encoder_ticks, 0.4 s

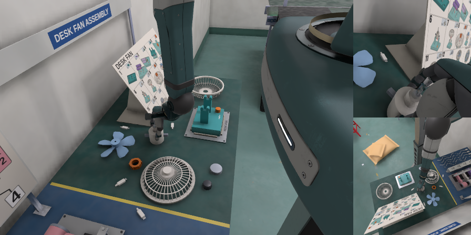R joints 47 87 98 -45 24, 405 -333 51, 25 10 -96, 40 -92 1, 48, tips 15 15 124, 21 78 125, 4 79 125. Torso joints 939. Base. Camera 222 256 608, 13 -77 -63, -99 -14 -4
2586,3036,3164,1538,2326,48,15,15,124,21,78,125,4,79,125,939,0,0,2048

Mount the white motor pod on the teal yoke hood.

2569,3015,3150,1608,2058,33,15,23,124,21,72,125,4,76,125,939,0,0,2048
